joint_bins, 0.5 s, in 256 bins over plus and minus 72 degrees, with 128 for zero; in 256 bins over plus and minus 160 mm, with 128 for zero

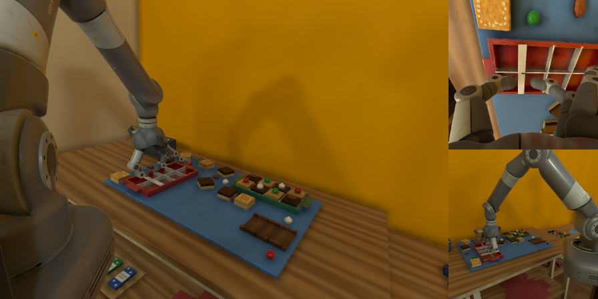R joints -18 39 -30 105 13 47 2, 608 -66 62, 5 -4 -100, 77 -64 6, 26, tips 0 -26 158, 30 122 159, 0 24 160, -30 125 157. Torso joints 711. Base. Camera -200 -232 437, 94 -10 -32, -8 -99 9

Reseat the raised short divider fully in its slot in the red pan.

128 129 128 128 129 127 128 43 128 128 128 128 128 128 128 128 128 128 128 128 128 128 128 128
